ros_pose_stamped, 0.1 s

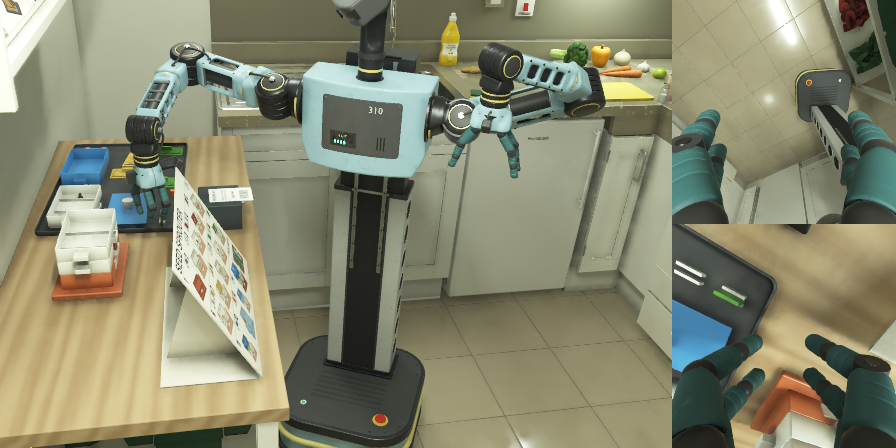R 309 -478 83, 0 0 -100, 59 80 0, 38, tips 19 -27 131, 19 27 131, -19 27 131, -19 -27 131. L 260 309 325, 0 0 -100, -8 -100 0, 112, tips 19 66 131, 19 -66 131, -19 -66 131, -19 66 131. Base. Camera 1666 351 927, -84 -22 -49, -27 96 4
right_pose: {position: {x: 0.3093, y: -0.4785, z: 0.0830}, orientation: {x: -0.313, y: -0.950, z: 0.001, w: 0.000}}
right_gripper: {position: 0.0376}
right_thumb: {thumb_x: 0.0186, thumb_y: -0.0269, thumb_z: 0.1313}
right_index: {index_x: 0.0186, index_y: 0.0269, index_z: 0.1308}
right_middle: {middle_x: -0.0186, middle_y: 0.0271, middle_z: 0.1310}
right_ring: {ring_x: -0.0186, ring_y: -0.0270, ring_z: 0.1308}
left_pose: {position: {x: 0.2599, y: 0.3092, z: 0.3250}, orientation: {x: -0.999, y: 0.040, z: 0.002, w: 0.001}}
left_gripper: {position: 0.1117}
left_thumb: {thumb_x: 0.0186, thumb_y: 0.0661, thumb_z: 0.1310}
left_index: {index_x: 0.0186, index_y: -0.0661, index_z: 0.1310}
left_middle: {middle_x: -0.0186, middle_y: -0.0661, middle_z: 0.1310}
left_ring: {ring_x: -0.0186, ring_y: 0.0661, ring_z: 0.1310}
base: {forward: 0.0000, left: 0.0000, turn_left: 0.000}

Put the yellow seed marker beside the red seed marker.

right_pose: {position: {x: 0.3088, y: -0.4789, z: 0.0829}, orientation: {x: -0.313, y: -0.950, z: 0.001, w: 0.000}}
right_gripper: {position: 0.0379}
right_thumb: {thumb_x: 0.0186, thumb_y: -0.0271, thumb_z: 0.1313}
right_index: {index_x: 0.0186, index_y: 0.0270, index_z: 0.1308}
right_middle: {middle_x: -0.0186, middle_y: 0.0272, middle_z: 0.1310}
right_ring: {ring_x: -0.0186, ring_y: -0.0271, ring_z: 0.1307}
left_pose: {position: {x: 0.2589, y: 0.3083, z: 0.3254}, orientation: {x: -0.999, y: 0.040, z: 0.002, w: 0.000}}
base: {forward: 0.0050, left: 0.0051, turn_left: -0.036}
